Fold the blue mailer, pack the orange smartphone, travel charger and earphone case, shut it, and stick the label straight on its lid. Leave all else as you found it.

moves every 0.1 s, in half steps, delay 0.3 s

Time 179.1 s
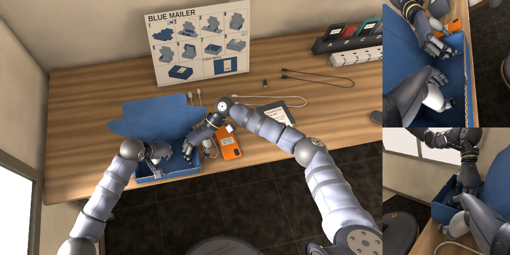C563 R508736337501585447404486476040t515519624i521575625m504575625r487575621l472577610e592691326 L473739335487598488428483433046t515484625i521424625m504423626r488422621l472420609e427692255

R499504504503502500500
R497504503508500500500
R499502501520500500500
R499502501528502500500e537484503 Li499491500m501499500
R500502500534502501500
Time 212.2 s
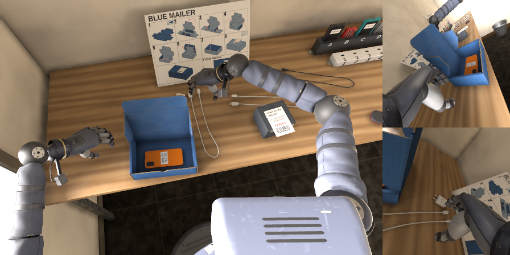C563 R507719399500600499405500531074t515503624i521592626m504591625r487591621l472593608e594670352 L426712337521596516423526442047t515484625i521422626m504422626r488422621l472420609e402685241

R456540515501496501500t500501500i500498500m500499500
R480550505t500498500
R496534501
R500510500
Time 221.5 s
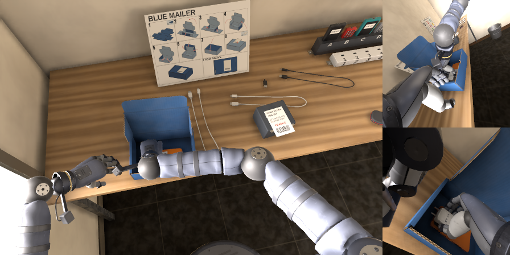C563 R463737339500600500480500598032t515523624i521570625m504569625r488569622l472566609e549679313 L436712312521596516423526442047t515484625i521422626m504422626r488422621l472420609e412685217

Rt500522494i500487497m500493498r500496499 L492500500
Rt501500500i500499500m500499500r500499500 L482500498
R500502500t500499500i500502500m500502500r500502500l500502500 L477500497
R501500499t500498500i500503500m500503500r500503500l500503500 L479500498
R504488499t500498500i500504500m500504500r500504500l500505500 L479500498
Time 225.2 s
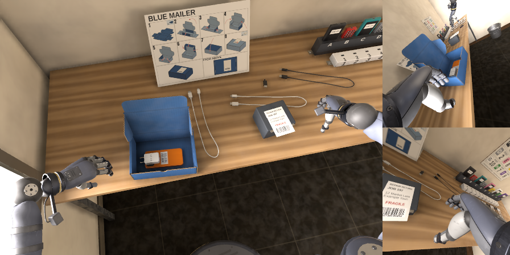C563 R627711370500600500517500598086t515496624i521598625m504598625r487598622l472597606e668649278 L429712312521596516423526442047t515484625i521422626m504422626r488422621l472420609e411684217

R630514530500514500500
R630514530500514500500
R628516532501512499500
R617518529501512499500
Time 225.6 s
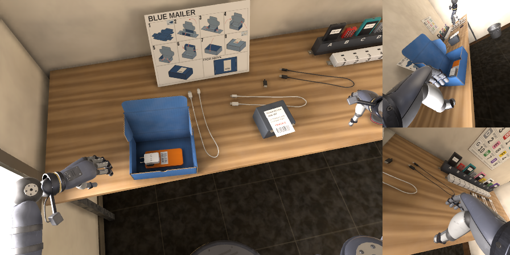C563 R656713377500600500528500596086t515496624i521598625m504598625r487598622l472597606e668649277 L429712312521596516423526442047t515484625i521422626m504422626r488422621l472420609e411684217

R600526523501510499500
R570536518500508497500
R542546512
R517554506500502500500e488514525
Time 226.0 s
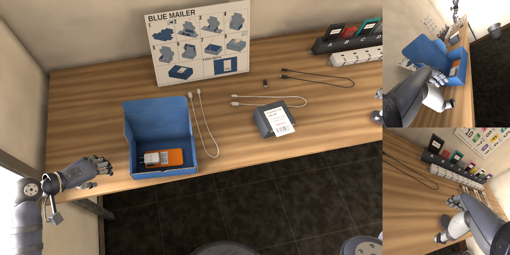C563 R683717383499600500536500593086t515496624i521598625m504598625r487598622l472597606e665653283 L429712312521596516423526442047t515484625i521422626m504422626r488422621l472420609e411684217

R504554501
R499532501
hold
hold
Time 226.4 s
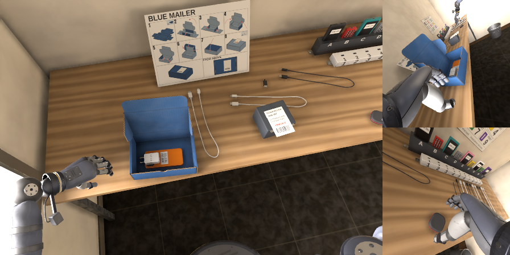C563 R692728385499600500539500592086t515496624i521598625m504598625r487598622l472597606e662657289 L429712312521596516423526442047t515484625i521422626m504422626r488422621l472420609e411684217

hold
R510516499500498500500t500504500i500495500m500496500r500497500l500496502
R518534499t500512500i500488500m500488500r500489500l500489503
R513548499500498500500i500488500m500488500l500489503
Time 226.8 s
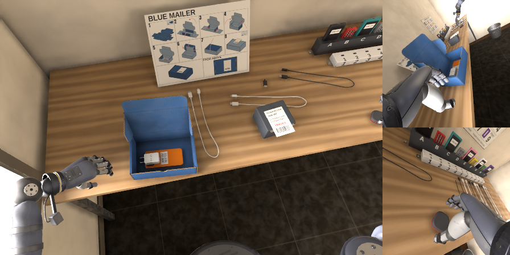C563 R691730385500600500539500592086t515496624i521598625m504598625r487598622l472597606e662657290 L429712312521596516423526442047t515484625i521422626m504422626r488422621l472420609e411684217

R506550500t500511500i500488500m500488500r500489500l500488501
R500532500t500510500i500488500m500488500r500489500
Rt500510500i500495500m500493500r500489500l500496498
Rt500498500i500501500m500499500r500495499l500500499
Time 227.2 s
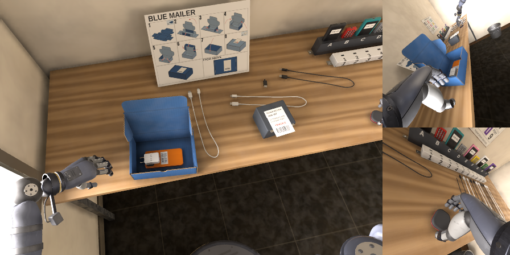C563 R694738385500600500538500593064t515507625i521585625m504586625r487587622l473583611e659662293 L429712312521596516423526442047t515484625i521422626m504422626r488422621l472420609e411684217

Rt501515498i500492499m500497499r500497499l500498500
Rt502532493i500482497m500492498r500499500
Rt504545487i499475495m500487497
hold
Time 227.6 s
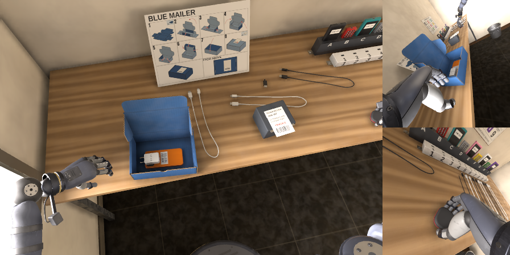C563 R694741385500600500538500593056t515510625i521581625m504580626r488576621l473579609e658663294 L429712312521596516423526442047t515484625i521422626m504422626r488422621l472420609e411684217

R500498500t504544485i499471493m501483496r500496500l500497500
R500486500m501483496
R500466500r500494499
R500436500
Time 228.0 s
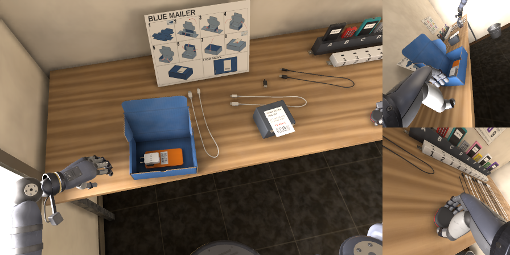C563 R694741385500600500538500593051t515514624i521581625m504580625r487576622l473577610e659663294 L429712312521596516423526442047t515484625i521422626m504422626r488422621l472420609e411684217

R497412497t502541487i499472494r501494499
R483412494500498500500t501539489i499474495m501485497r501495499
R465424492500496500500t501536490i499476495m501486497
R438444488500494500500t501534492i499479496m500487497r500496499
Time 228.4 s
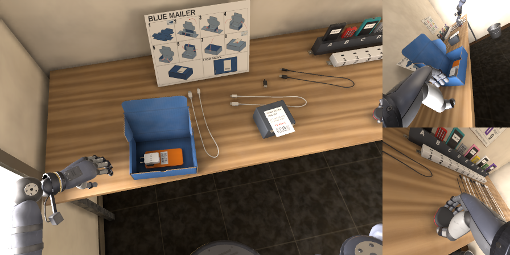C563 R694731385500600500538500593051t516514624i521580625m504580625r487573622l473574610e662657289 L429712312521596516423526442047t515484625i521422626m504422626r488422621l472420609e411684217

R414460483500492500500t500531493i499481496m500488497r500497499
R393474478500490500500t500529494i499481497m500489498
R382482475499490501500t500528494i499482497
R377488474499490501500t500532493i499481497 L500500500
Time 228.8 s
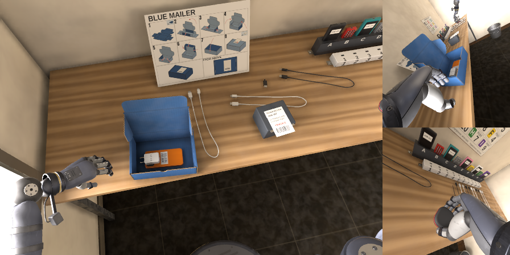C563 R684716383500600500535500594052t516513624i521580625m504579625r487573622l473574610e667651281 L429712312521596516423526442047t515484625i521422626m504422626r488422621l472420609e411684217

R376488475499488501500t501537491i499478496m501488497
R375488474499488501500t501541489i500476495m501486497r500497499
R375488474499488501500t502542488i500475495
R375492474499488501500t502541488
